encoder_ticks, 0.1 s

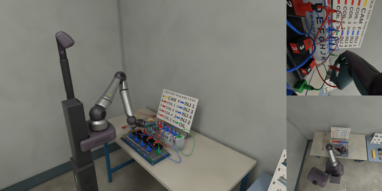R joints -24 57 -37 135 16 -58 -27, 455 -182 166, 23 -77 -59, 97 21 10, 2, tips 17 35 105, 18 58 108, 6 45 62, -10 43 56, -22 41 51. Torso joints 806. Base. Camera -355 -1091 903, 57 76 -32, 79 -61 -4
1776,2699,1631,3585,2235,1388,1736,2,17,35,105,18,58,108,6,45,62,-10,43,56,-22,41,51,806,0,0,2048

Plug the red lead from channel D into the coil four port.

1757,2747,1626,3582,2245,1352,1703,0,18,42,103,20,49,104,6,45,63,-10,43,56,-21,41,51,806,0,0,2048
